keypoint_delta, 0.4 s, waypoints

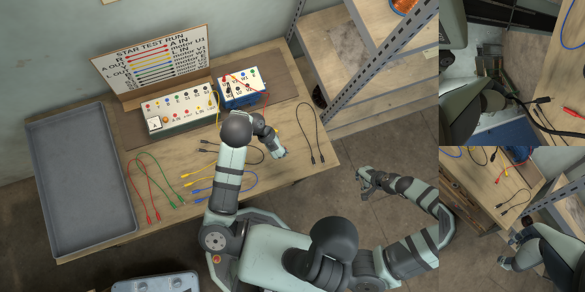R 527 1297 172, 7 94 -32, -26 33 91, 17, tips 13 19 104, 12 60 105, 6 36 62, -8 34 55. L 235 1282 296, 55 82 18, -31 0 95, 0, tips 9 -40 104, 16 -42 105, 5 -40 56, -9 -37 47. Base. Camera 2268, 0 97 24, 100 0 0

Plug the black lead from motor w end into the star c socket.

R500500500500500500500500500t500500500i500500500m500500500r500501500 L498500501t505483493i500515493m500501499r500501500 B500500500
